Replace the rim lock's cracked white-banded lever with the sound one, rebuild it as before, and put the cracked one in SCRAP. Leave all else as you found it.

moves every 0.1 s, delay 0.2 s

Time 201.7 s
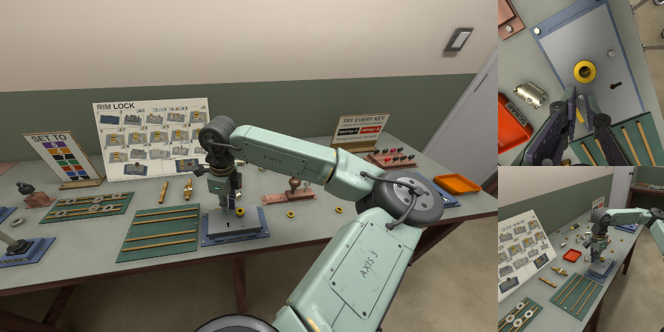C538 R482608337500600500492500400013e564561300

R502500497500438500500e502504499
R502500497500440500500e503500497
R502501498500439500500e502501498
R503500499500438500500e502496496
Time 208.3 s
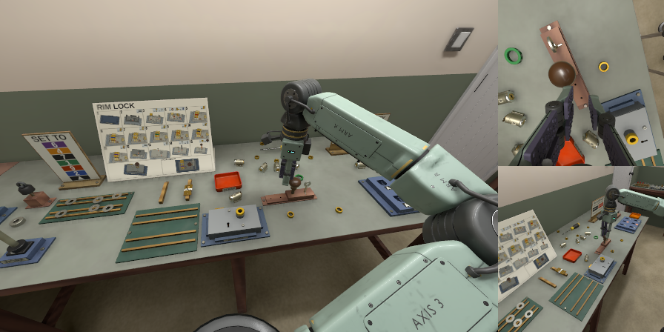C538 R531591354499600500480500402021e575552278

R529514510500484499500e503506498
R513524505501492500500e505513498
R503526502
R500521500
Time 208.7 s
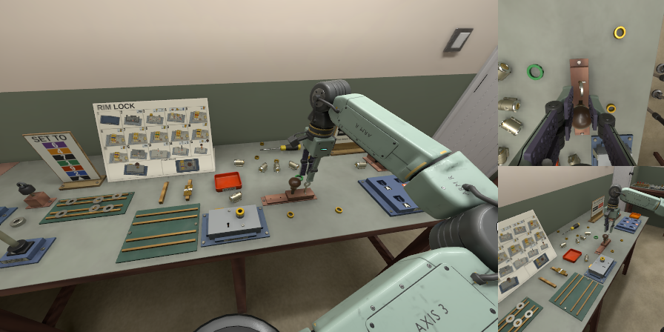C538 R549594359500600500512500401021e576554276

R499512500500500499500
R499505500
hold
hold
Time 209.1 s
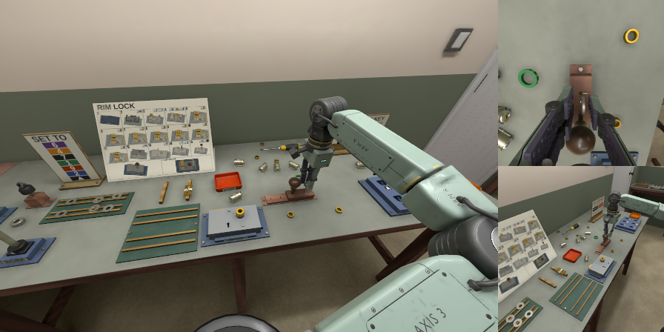C538 R550603360500600500515500401021e578559275

R500500500500500500479
hold
hold
hold
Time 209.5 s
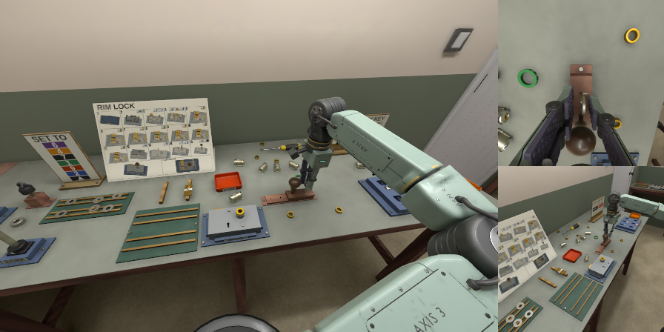C538 R549603360500600500515500401018e578558275

hold
hold
hold
hold
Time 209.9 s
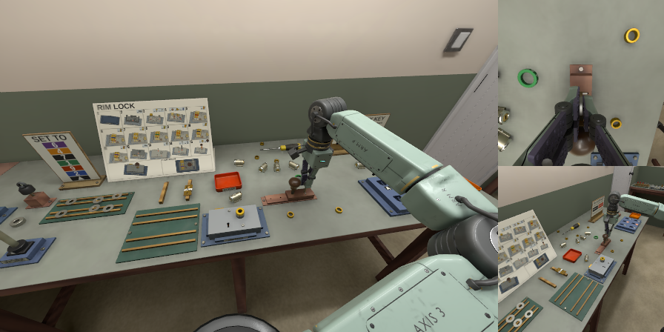C538 R549603360500600500515500401004e578559275

hold
hold
R500489500
R500477499
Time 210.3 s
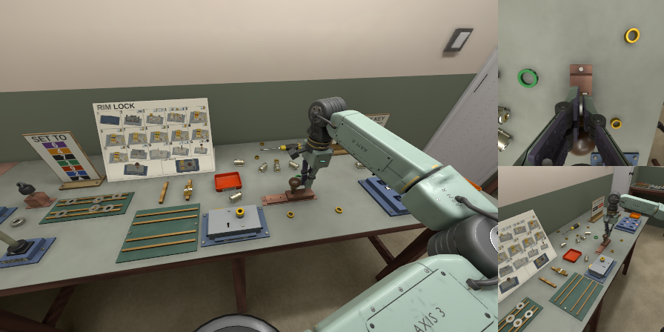C538 R549603360500600500515500401003e578559275

R499466491
R498465480
R495476467
R490491458
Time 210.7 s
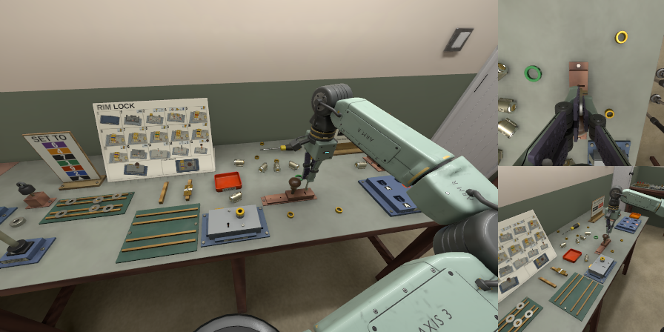C538 R549593357500600501515501401003e577555274

R478499459
R465500465
R456501474
R452501479
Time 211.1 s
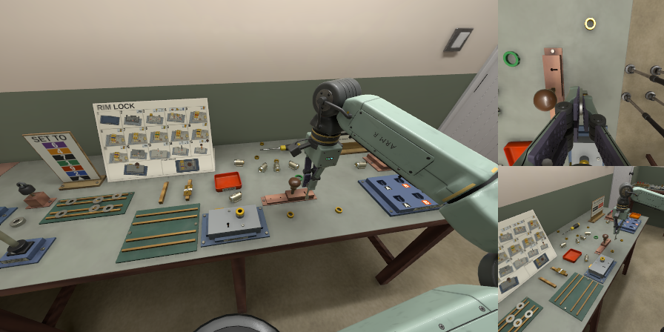C538 R540589340501600501515501401003e579551261

R451500481
R450500482
R449501485
R449500488e487483519
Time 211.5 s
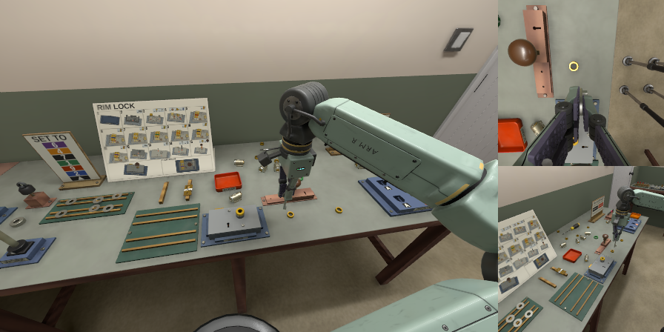C538 R520589331501600501515500401003e577547264

R448500490e486491529
R448500492e486500537
R449501494
R451502495e479497538
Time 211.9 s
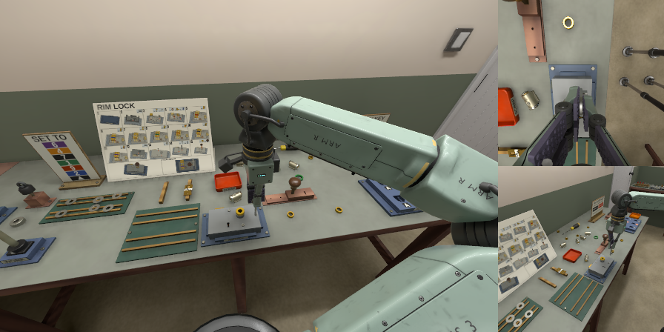C538 R502589328501600500515500401003e573542272

R467508497e487509532
R485515499e497515519
R496512500
hold
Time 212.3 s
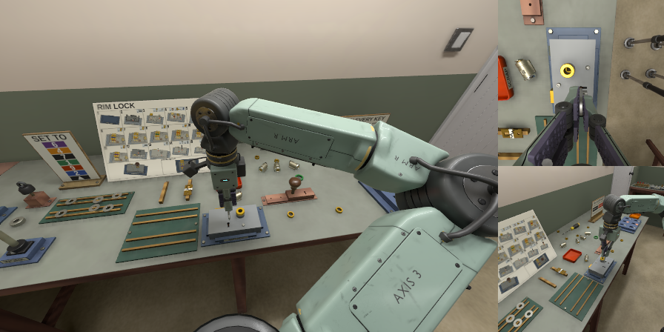C538 R485591326501600500515500401003e566543287

hold
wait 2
R500502500
R500503500
R500504499
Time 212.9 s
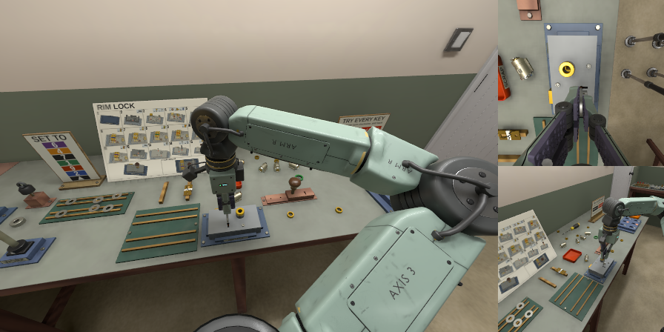C538 R484593326500600500515500401003e566545289

R500505499
R500505500
R500505500
R500505500
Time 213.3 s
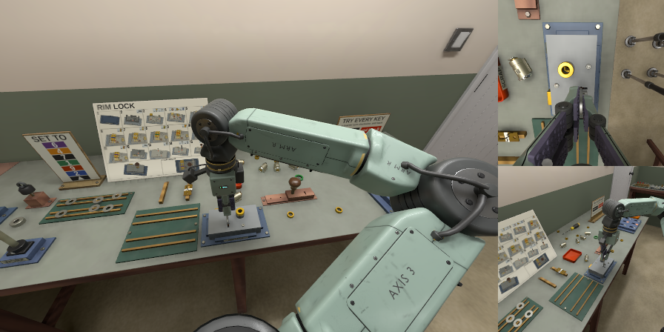C538 R484595326500600500515500401003e566546289

R500506500
R500506500
R500506500
R500505500
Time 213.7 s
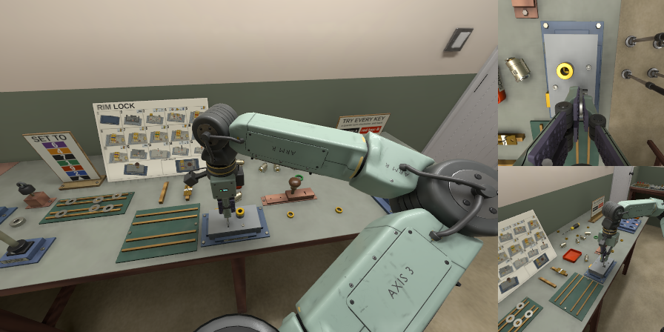C538 R484597326500600500515500401003e566547289

R500505500
R500505500
R500506500
R500506500
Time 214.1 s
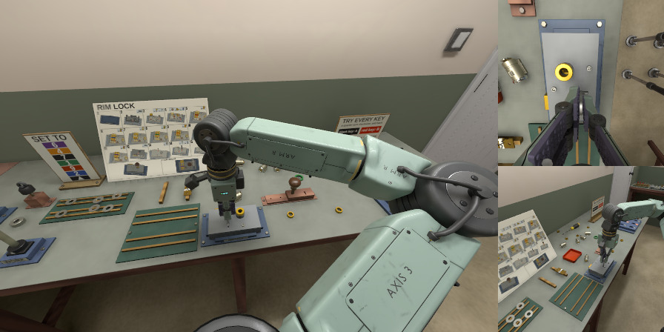C538 R484600326500600500515500401003e567548290

R500505500
hold
hold
R500501500500501501510
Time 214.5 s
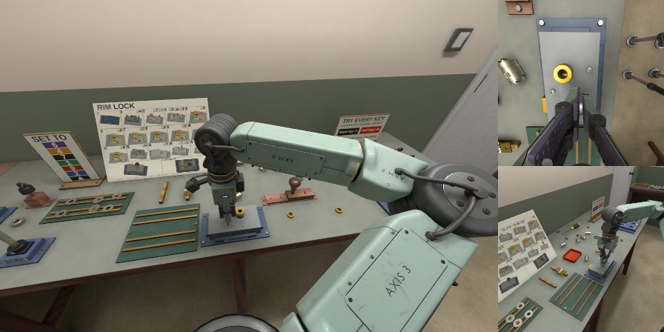C538 R484602326500600500515500401003e567549290

hold
R500501500500500500500
hold
R500498500
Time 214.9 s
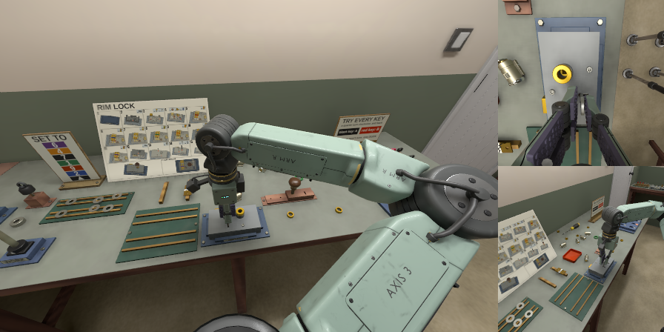C538 R484602326500600500514500401013e567549290

R500489500
R502479501500500500503
R510473507
R521473513500500500508
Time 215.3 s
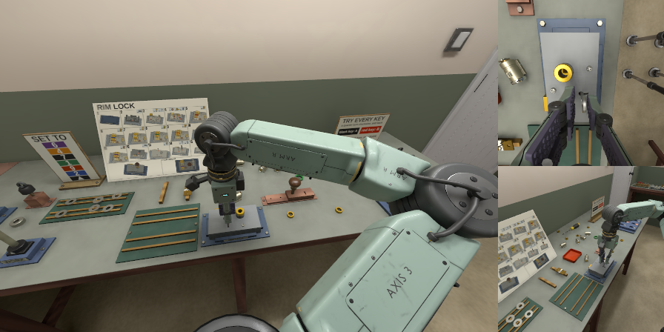C538 R484599326500600500514500401016e567548290

R533482520
R541494524500500500509
R544500527
R544501527500500499508
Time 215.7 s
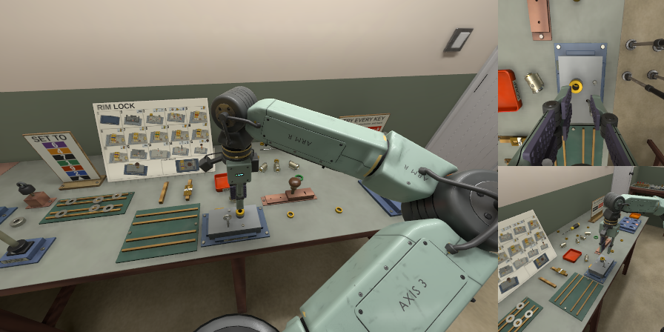C538 R495590332499600500514500401027e569547285

R543501527500500499500
R544501528500500499509e505501490
R544501527e503498491
R544499527501500499509e503500494
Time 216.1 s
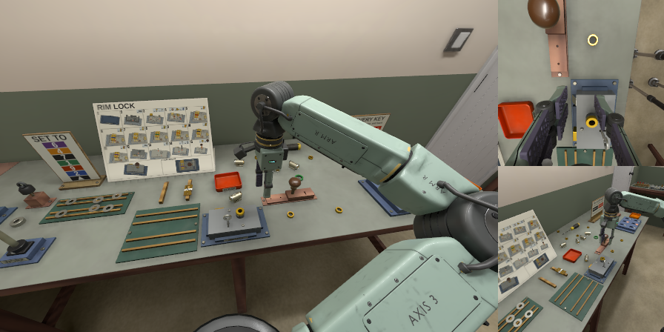C538 R513591343499600500514500401038e574553281

R544500527501500500500e502502498
R541503526500500500503e499492496
R528512518e499494497
R516521510e502503498
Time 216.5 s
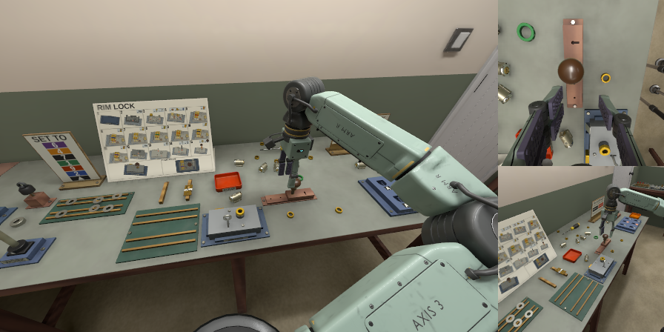C538 R532591354499600500514500401050e575553278

R505525504
R501522501
R499512500
hold
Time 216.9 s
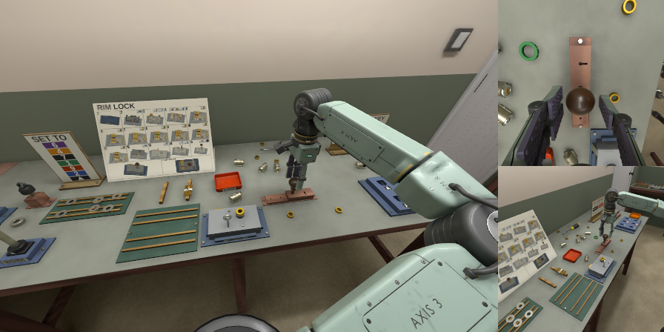C538 R538599358499600499514499401050e575554278

R500500500
hold
R500500500500500500470
hold
hold
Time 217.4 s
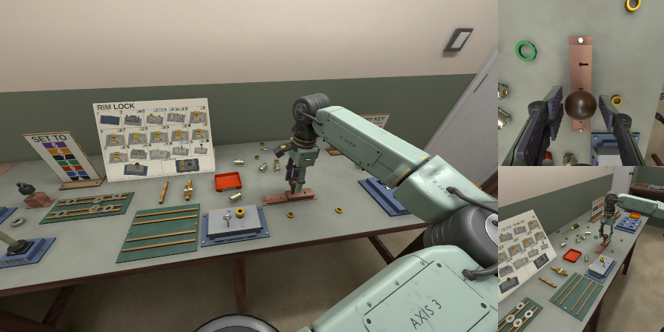C538 R538601358500600500514500401050e576555277

hold
hold
hold
hold
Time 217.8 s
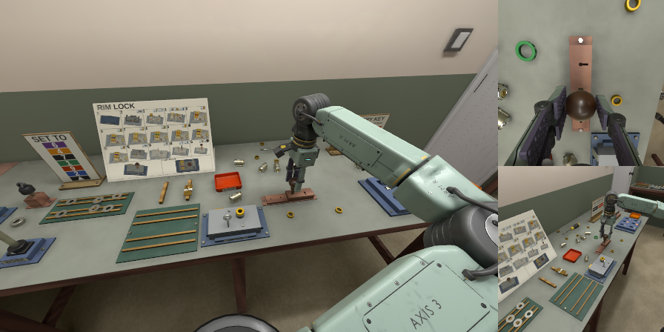C538 R538601358500600500514500401039e576555277

hold
hold
hold
R500490500
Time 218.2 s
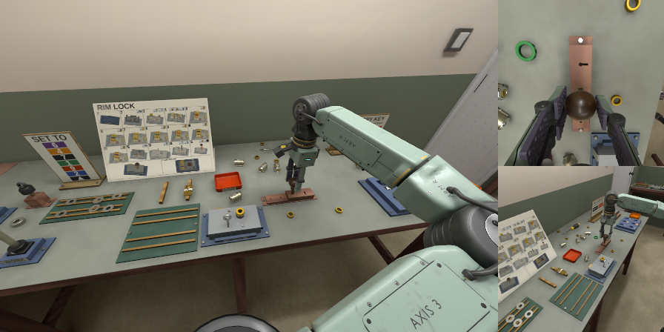C538 R538601358500600500514500401039e576555277

R500478500
R498464499
R494458497
R483462491
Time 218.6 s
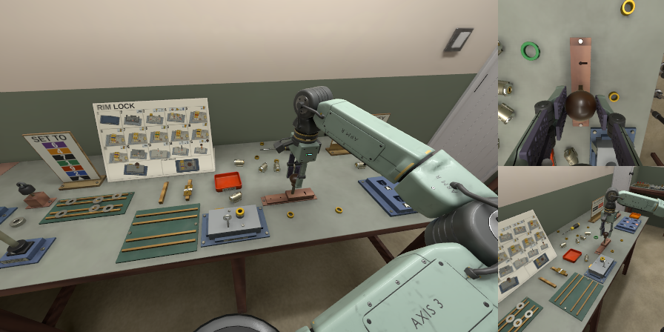C538 R538593358500600500514500401039e574551278

R470472484
R461486478
R458496476500500500500
R456500475
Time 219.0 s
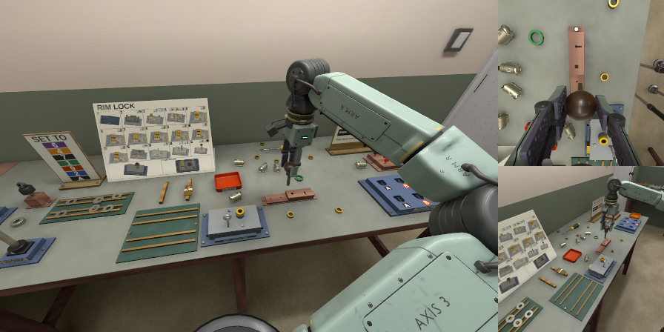C538 R529581353500600500514500401039e572545278

R456500476
R456500475e492488503
R457500476e492495509
R459500477e493504517
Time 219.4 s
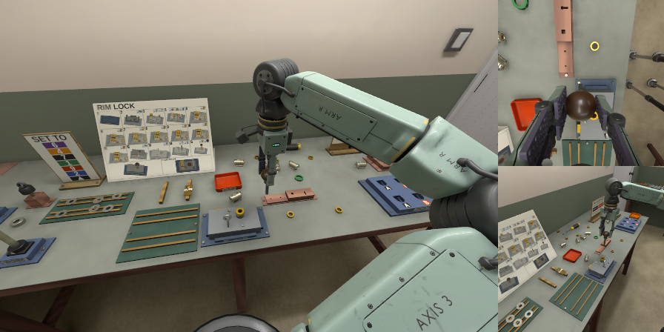C538 R510581343500600500514500401039e570542278

R462501479e493503517
R475506486
R489511493
R497509498
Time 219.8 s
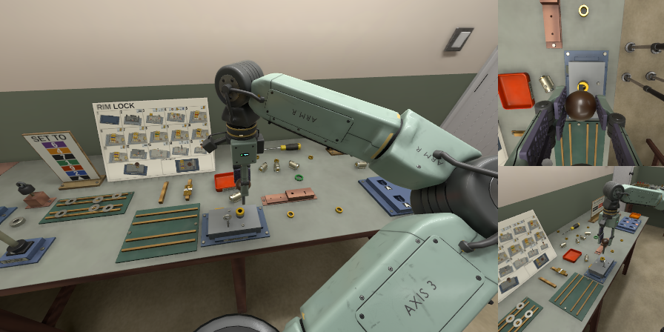C538 R494581334500600500514500401039e567540283

hold
R500500501
hold
hold
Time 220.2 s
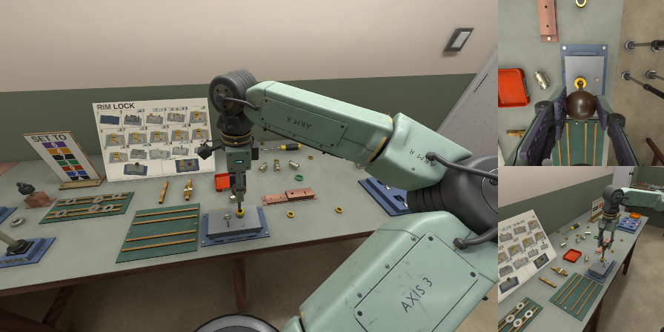C538 R492584333500600500514500401039e567541284

R500501500
R500503500
R500505500
R500506500
